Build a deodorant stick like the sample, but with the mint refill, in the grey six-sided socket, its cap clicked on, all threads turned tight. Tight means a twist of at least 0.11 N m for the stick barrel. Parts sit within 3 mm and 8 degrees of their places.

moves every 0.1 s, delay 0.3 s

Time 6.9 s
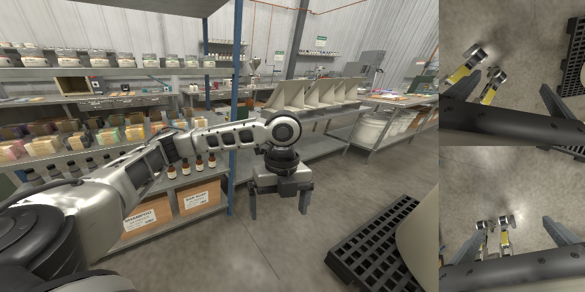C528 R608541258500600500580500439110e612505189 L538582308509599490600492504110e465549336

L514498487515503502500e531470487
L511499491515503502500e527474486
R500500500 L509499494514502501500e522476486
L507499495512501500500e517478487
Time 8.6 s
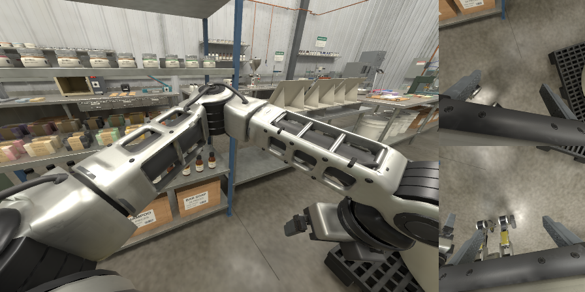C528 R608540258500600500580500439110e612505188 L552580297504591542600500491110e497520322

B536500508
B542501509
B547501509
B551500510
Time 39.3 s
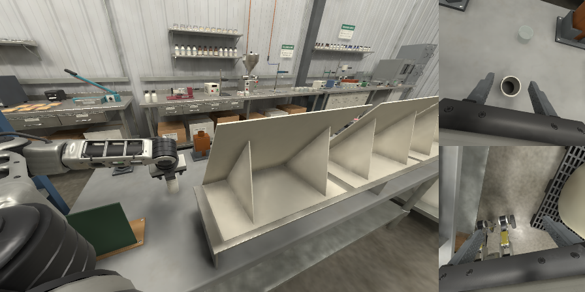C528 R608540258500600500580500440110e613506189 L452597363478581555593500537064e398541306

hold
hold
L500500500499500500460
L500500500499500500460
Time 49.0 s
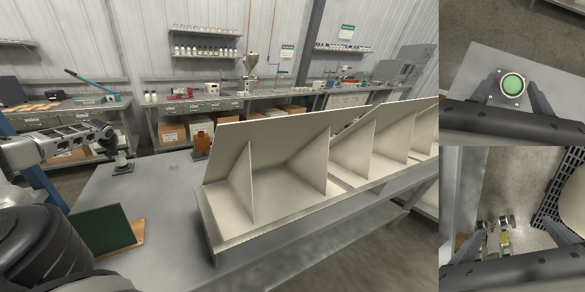C528 R608540258500600500580500440110e613506189 L380594399470581549586501552060e394540300

L499500498500462500500
L499500498500466500500
Re500500501 L500500498500473500500e538501529
L501500498500482500500
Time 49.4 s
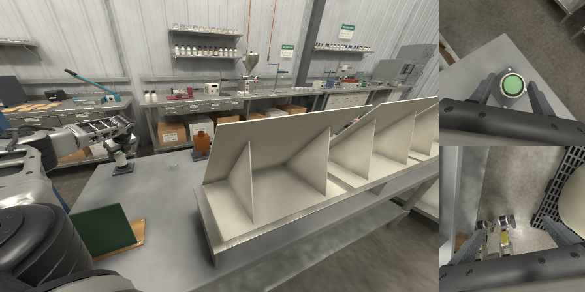C528 R608540258500600500580500440110e613506189 L379594398447581523540500592060e404540313

hold
hold
L499500501500500500500
hold
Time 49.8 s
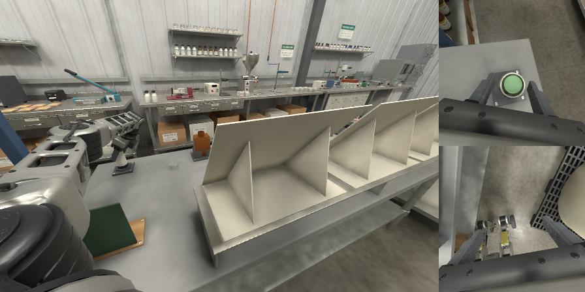C528 R608540258500600500580500440110e613506189 L379594397442581500500500600060e419541326

hold
hold
L500500499500500500460
L500500500500500500460
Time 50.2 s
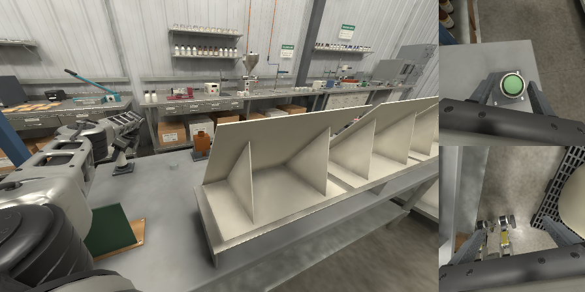C528 R608540258500600500580500440110e613506189 L379594397442581499498500600060e420541326

L500500500500500500460
L500500500500500501490
L499500500500504501490
L499500501500512500490
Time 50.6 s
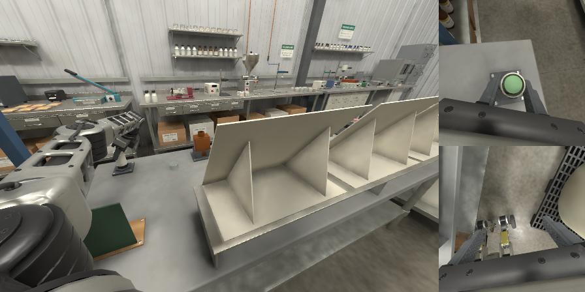C528 R608540258500600500580500440110e613506189 L379594397442582499498500600041e420541326

L499500501500517500500
L500500501500519500500
L500500501500519500500
L500500501500518500500
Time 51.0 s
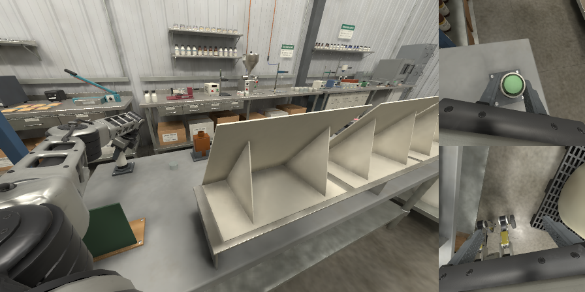C528 R608540258500600500580500440110e613506189 L379594397442581503506500600041e415541324

L500500501500518500500
L500500501500519500500
L500500501500519500500
L500500501500518501500
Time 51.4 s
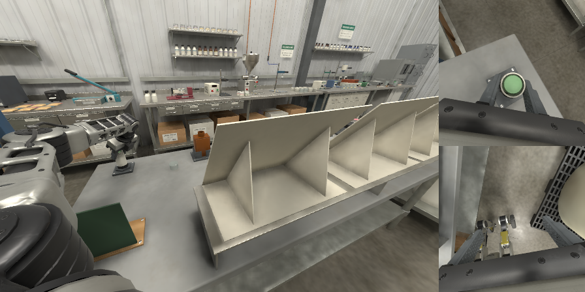C528 R608540258500600500580500440110e613506189 L379594397445581520534500594041e405540315

L501500501500518501500
L501500501500518500500
L501500501500518500500
L501500501500519500500
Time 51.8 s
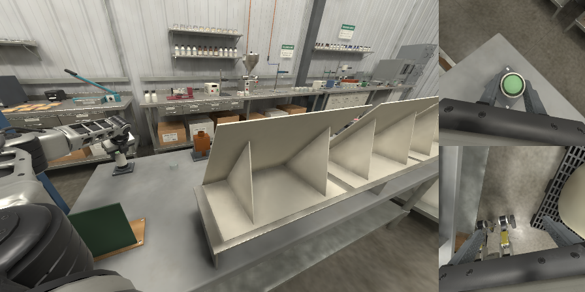C528 R608540258500600500580500440110e613506189 L380594398453581534559500581041e399540308

L501500501500519500500
L501500501500518500500e494503489
L501500501500518501500
L501500501500518501500
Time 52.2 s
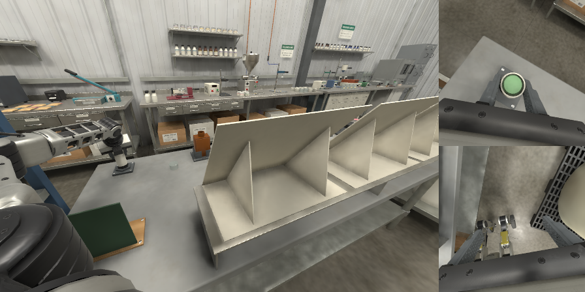C528 R608540258500600500580500440110e613506189 L380594398465581546580500561041e395540302

L501500501500518500500
L501500501501519500500
L501500501501519500500
L501500501500518500500
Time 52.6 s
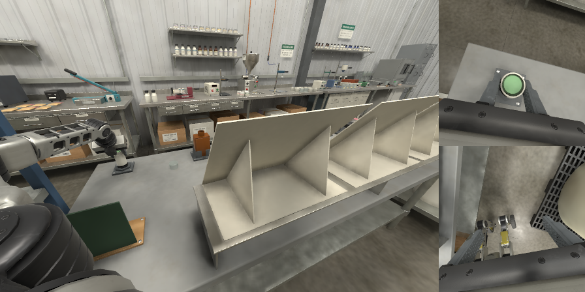C528 R608539258500600500580500440110e613505189 L381594399479581554593500536041e392540297

L502501501500518501500
L502501500501519501500
L501500500501519500500
L501501501500519500500
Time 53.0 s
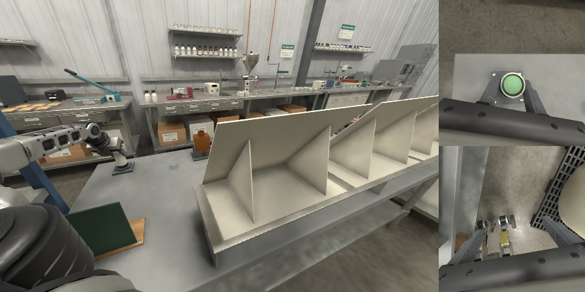C528 R608539258500600500580500440110e613505189 L381594399495582558600499509041e391540296

L502501501500518501500
L502501500500518501500
L501501500500519500500
L501502500500519500500
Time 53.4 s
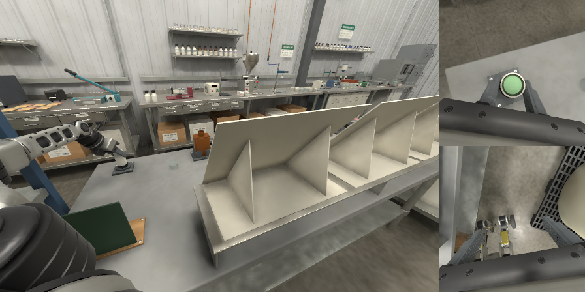C528 R608540258500600500580500440110e613505189 L381594399512581557598499480041e392542298

L501501500500514501500
L501501500500507501500
hold
hold
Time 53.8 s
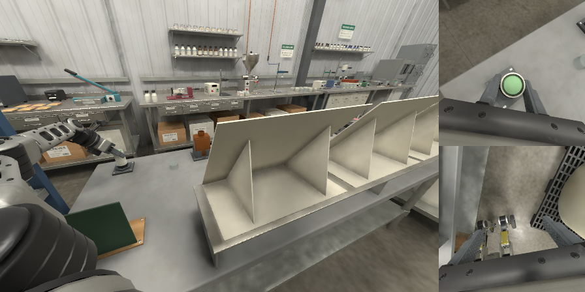C528 R608540258500600500580500440110e613505189 L382594399528581551589499453041e397542305

L500501500501500500519
L500500500
hold
hold
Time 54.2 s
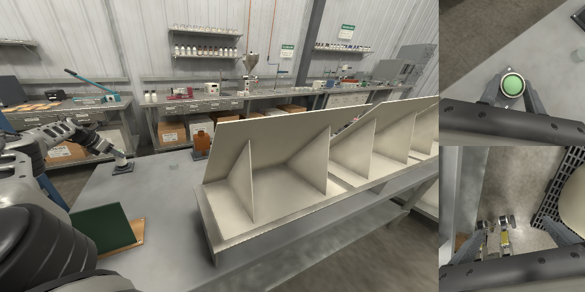C528 R608540258500600500580500440110e613505189 L382594399530582550585500448041e399541308

L500500500499498500500
L499501500499490500500
L499501500500481500500
L498500500500473500500e485505474
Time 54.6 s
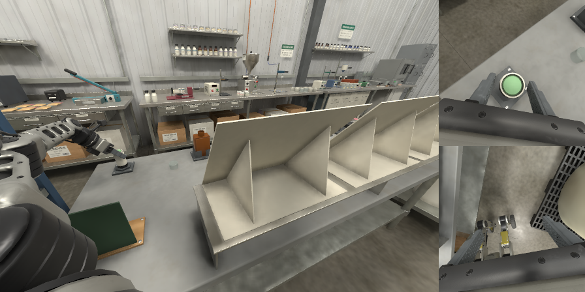C528 R608540258500600500580500440110e613505189 L382594399530581550585501448060e398541307

L498499501500468500500
L498499502501466499500
L497500500501465500500
L497499500500463500500
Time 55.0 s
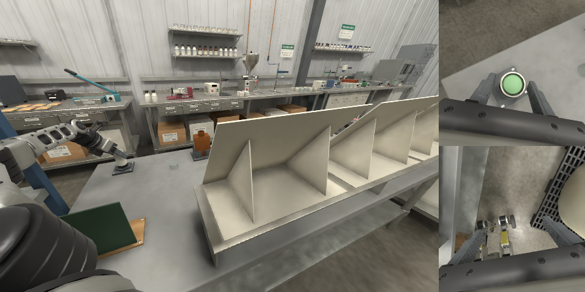C528 R608540258500600500580500440110e613505189 L382595398516582555596500472060e393543299

L498500500500462499500
L498500500500461499500
L497500499500460500500
L497500498500459500500
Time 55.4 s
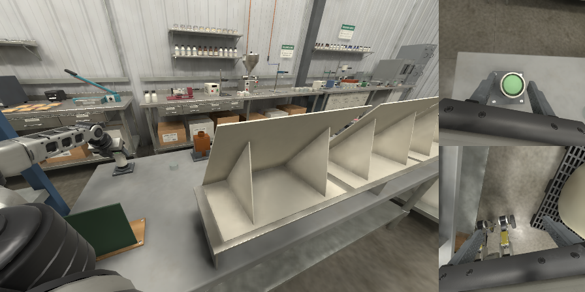C528 R608541258500600500580500440110e613506189 L381595399485581556597501525060e392541296

L498500498500459500500
L498500497500460500500
L499500497500462500500
L500500497500466500500
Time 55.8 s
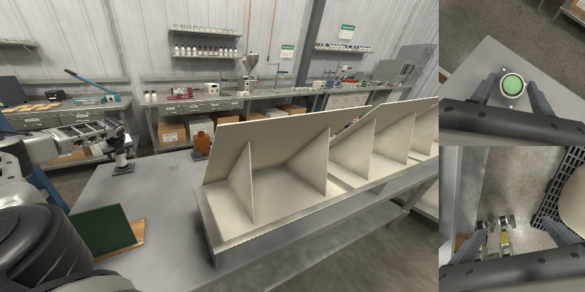C528 R608541258500600500580500440110e613506189 L380595398456581538566500575060e398540306

L500500498500472500500
L500500499500482500500
L500500499500492500500
hold
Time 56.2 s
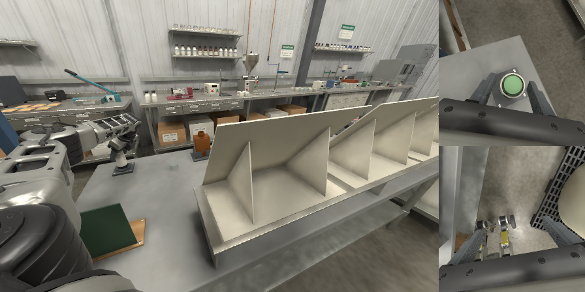C528 R608540258500600500580500440110e613506189 L379595397443581508515500599060e412541321

hold
hold
L500500501500501501460
L500500500500501501460
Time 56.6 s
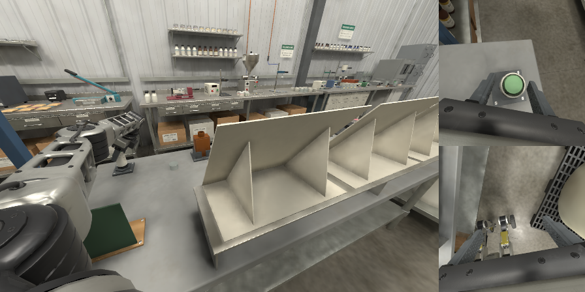C528 R608540258500600500580500440110e613506189 L379595397442582498497500600060e420542327

L500500500500500500460
L499500500500500500490
L500500500500504500490
L500500501500512500490
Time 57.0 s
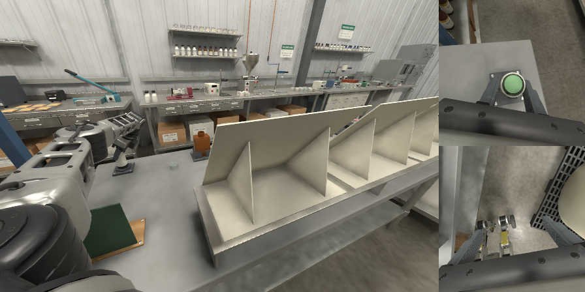C528 R608541258500600500580500440110e613506189 L379595397441581499498500600040e420542326

L500500501500517500500
L500500501500518500500
L500500501500518500500
L500500501500518500500
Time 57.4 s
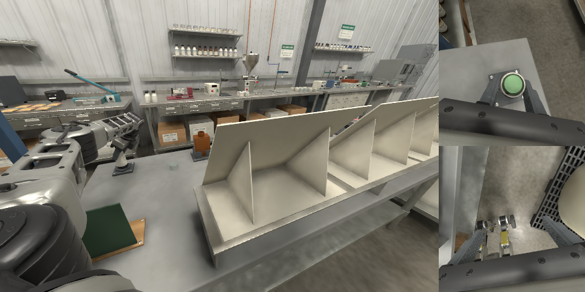C528 R608541258500600500580500440110e613506189 L379595397442581506510500599040e415542323

L500500501500519500500
L500500501500519500500
L500500501500518500500
L501501501499518500500
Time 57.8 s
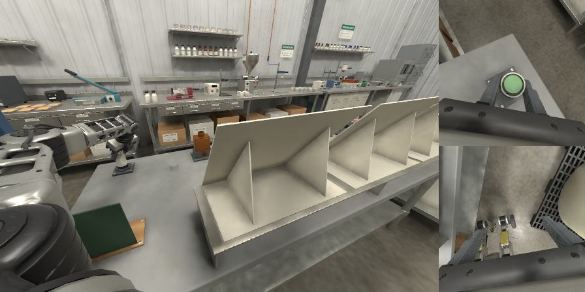C528 R608540258500600500580500440110e613506189 L379595398446581522537500593040e405541315

L501501501499518500500e489502486
L501500501500518500500
L501500501500518500500
L501501501500519500500
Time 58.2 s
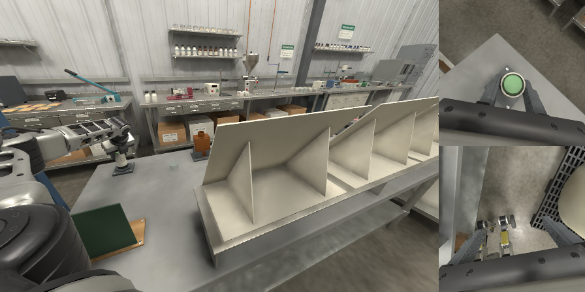C528 R608540258500600500580500440110e613506189 L380595398454581536562500578040e399539308

Re501500500 L501501501500519500500e492503488
L501501501500518500500
L501500501500518501500
L501501501500518501500
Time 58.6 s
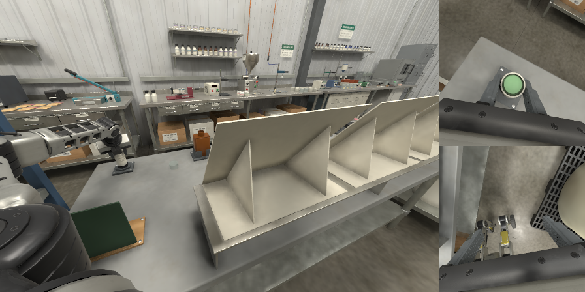C528 R608539258500600500580500440110e612505189 L380594398467581548582500558040e394539302

L501501501500518500500
L501500501500519500500
L501500501500519500500
L501501501500518501500
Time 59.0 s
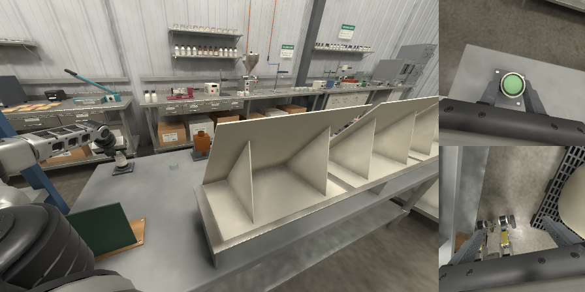C528 R608540258500600500580500440110e613506189 L381594399481581555594500533040e392540297

L501501500500518501500
L501501500500519501500
L501501500500519501500
L501501500500519501500
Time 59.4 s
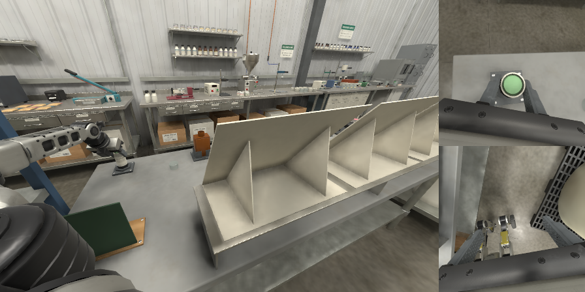C528 R608540258500600500580500440110e613506189 L381594399497581558600500505040e391541296

L501501500500518500500
L501501500500518501500
L501501500500519501500
L501502500499519501500
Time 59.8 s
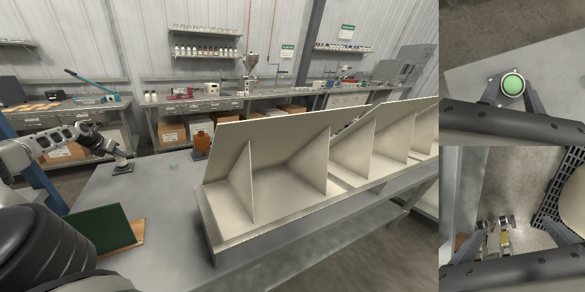C528 R608540258500600500580500440110e613506189 L382594399514581557597500477040e392542298

L501501500500514501500
hold
L500501500500502500500
hold
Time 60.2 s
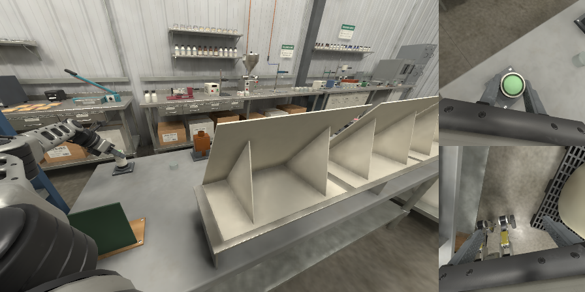C528 R608540258500600500580500440110e613506189 L382594399529581551587500451040e397542305

hold
hold
L500501500500500500520
L500500500
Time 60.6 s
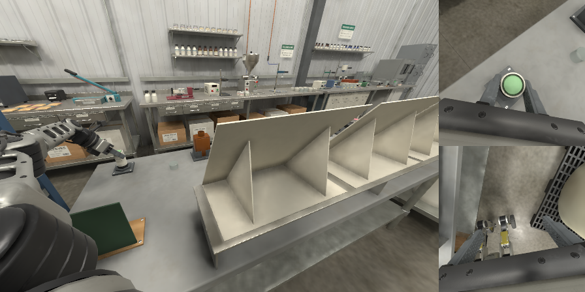C528 R608540258500600500580500440110e613506189 L382594398531581550585500448040e399541308

hold
hold
L500501500500495500500
L499501501500485500500
L498500501500476500500
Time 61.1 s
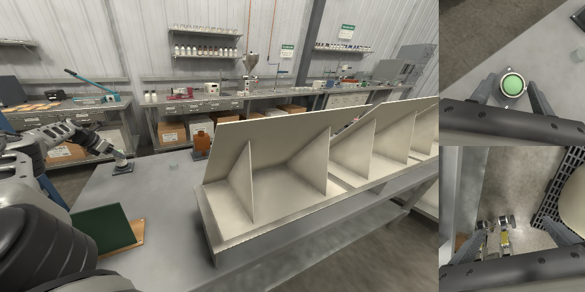C528 R608540258500600500580500440110e613506189 L382594398531581550585500448060e399541308

L498499501500470500500e486504476
L498498501500467500500
L498499501500465500500
L497500500500464500500
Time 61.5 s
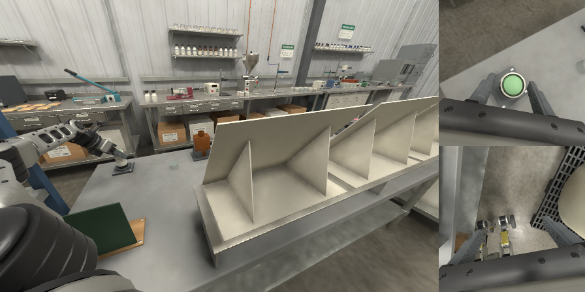C528 R608540258500600500580500440110e613506189 L382595399520581555594500467060e394542301

L497500500501463500500
L498500499500462500500
L498500499500460499500
L497500499500459499500
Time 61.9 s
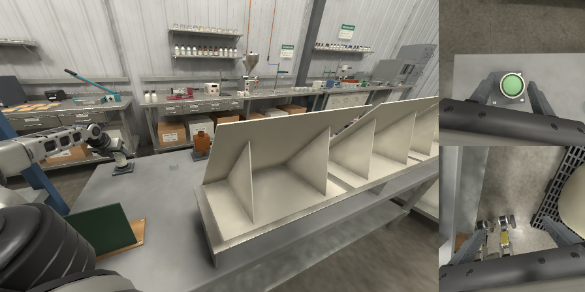C528 R608540258500600500580500440110e613506189 L381595399489581557598500518060e391541296

L497501498500459500500
L498500497500459500500
L499500497500461500500
L499500497500464500500
